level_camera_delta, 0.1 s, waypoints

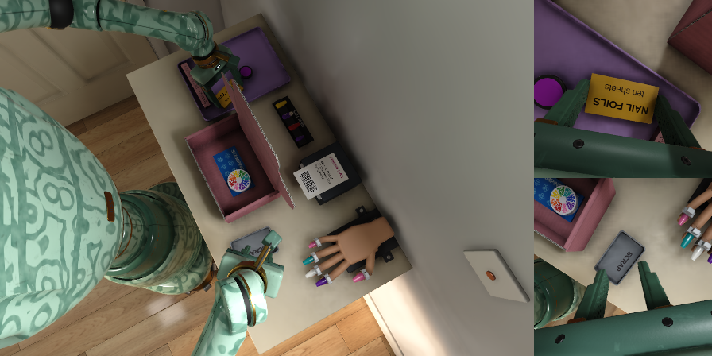R -22 733 -5, 10 94 32, 95 1 -30, 37. L -112 876 436, 29 92 -27, -66 -1 -75, 79. Base. Camera 897, 0 98 21, 100 0 0

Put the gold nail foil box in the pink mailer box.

R500500501 L488455502501500500497 B500500500
